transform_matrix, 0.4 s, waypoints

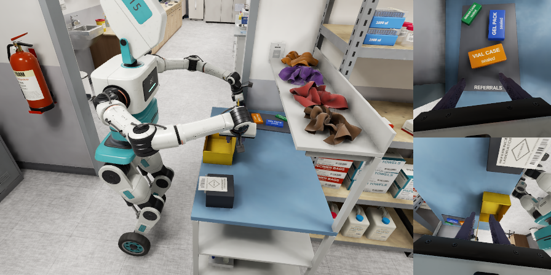R 550 -196 1025, -1 62 -78, -100 -2 0, 41. L 618 336 843, 37 3 -93, 7 -100 0, 100. Base. Camera 521 -1021 1621, -9 81 -58, 99 12 2
right matrix: 0.012 -1.000 -0.011 0.550 -0.784 -0.016 0.620 -0.196 -0.620 0.002 -0.784 1.025; gripper: 0.041
left matrix: 0.926 0.067 0.372 0.618 0.063 -0.998 0.025 0.336 0.373 0.000 -0.928 0.843; gripper: 0.100
base: 0.000 0.000 0.000

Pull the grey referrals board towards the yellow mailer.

right matrix: 0.012 -1.000 -0.012 0.550 -0.784 -0.016 0.620 -0.195 -0.620 0.002 -0.784 1.025
left matrix: 0.918 0.189 0.350 0.582 0.175 -0.982 0.070 0.295 0.356 -0.003 -0.934 0.837
